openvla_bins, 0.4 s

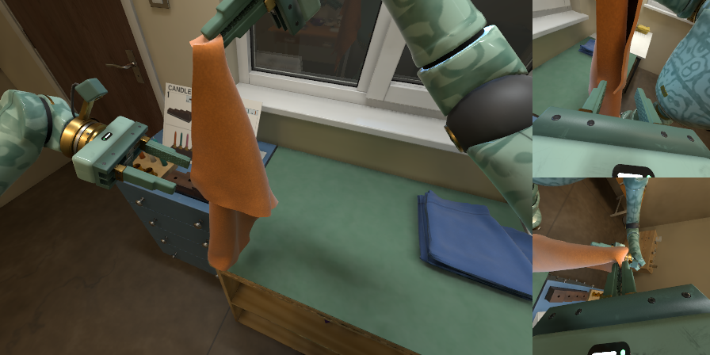R -57 -165 266, -74 66 11, -48 -40 -78, 4. L -149 -7 379, 91 37 18, -15 70 -69, 50. Base. Head 0 46. Camera 1423, 0 -70 -72

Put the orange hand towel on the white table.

128 128 128 128 128 128 0 150 138 130 128 128 128 109 128 128 128 128 128
